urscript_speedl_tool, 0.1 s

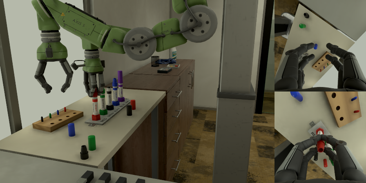R -186 273 1029, 0 100 1, -58 -1 82, 0, tips 19 -4 146, 18 6 146, -18 5 146, -18 -5 146. L -273 193 813, 0 100 0, -98 0 -18, 31, tips 19 23 147, 18 -24 146, -18 -24 146, -18 24 147. Base. Camera 398, -1 25 97, 100 2 0

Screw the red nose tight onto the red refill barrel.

speedl(in_tool([0.003, -0.009, -0.001, 0.06, 0.05, 2.16]), a=5) # right
rq_move(255) # right
set_thumb([0.000, 0.000, 0.000]) # right
set_index([0.000, 0.000, 0.000]) # right
set_middle([0.000, 0.000, 0.000]) # right
set_ring([0.000, 0.000, 0.000]) # right
speedl(in_tool([0.000, 0.000, 0.000, 0.00, 0.00, 0.00]), a=5) # left
rq_move(192) # left
set_thumb([0.000, 0.000, 0.000]) # left
set_index([0.000, 0.000, 0.000]) # left
set_middle([0.000, 0.000, 0.000]) # left
set_ring([0.000, 0.000, 0.000]) # left
set_base([0.000, 0.000, 0.00])
